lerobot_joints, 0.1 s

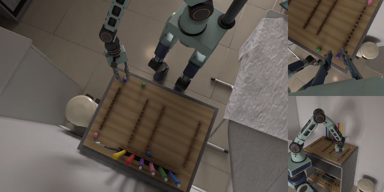R joints 50 33 20 118 30 34 -114, 454 -132 105, 25 37 -90, 82 -57 0, 33. Torso joints 394. Base. Camera 647 159 1100, -17 -14 -97, -60 80 -1
{"j1.pos": 50.2, "j2.pos": 32.6, "j3.pos": 19.7, "j4.pos": 118.3, "j5.pos": 29.7, "j6.pos": 33.6, "j7.pos": -113.8, "grip.pos": 24, "t1.pos": 393.6, "forward.pos": 0.0, "left.pos": 0.0, "turn_left.pos": 0.0}

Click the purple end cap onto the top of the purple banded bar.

{"j1.pos": 50.3, "j2.pos": 34.6, "j3.pos": 18.7, "j4.pos": 117.3, "j5.pos": 27.2, "j6.pos": 33.8, "j7.pos": -115.6, "grip.pos": 24, "t1.pos": 393.7, "forward.pos": 0.0, "left.pos": -0.2, "turn_left.pos": 0.0}
